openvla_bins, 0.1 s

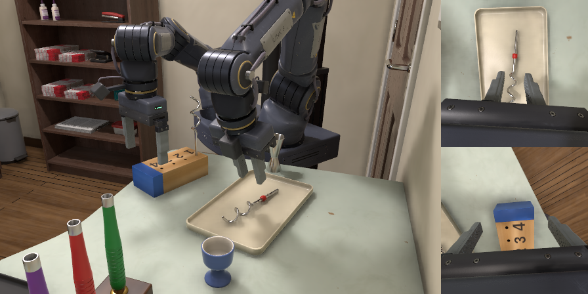R -161 6 812, 0 92 39, -70 -28 65, 110. L 60 51 730, 23 75 61, 76 25 -60, 32. Camera 1216, 0 -92 -39

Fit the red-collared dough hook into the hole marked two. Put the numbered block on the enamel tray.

128 131 129 128 128 128 255 129 130 131 128 128 128 74
